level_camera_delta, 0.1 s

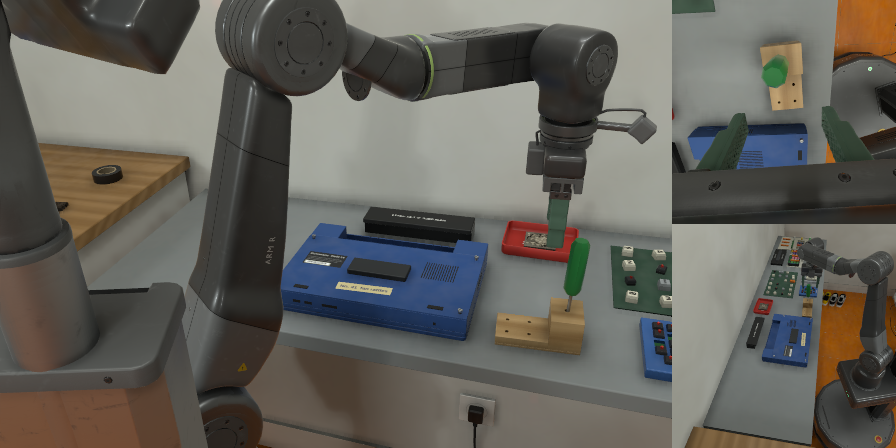R 276 425 761, 0 100 0, -29 0 -96, 68. Base. Camera 1438, -3 47 88, 100 5 0

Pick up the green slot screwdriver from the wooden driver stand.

R516502494500498502500 B500500500
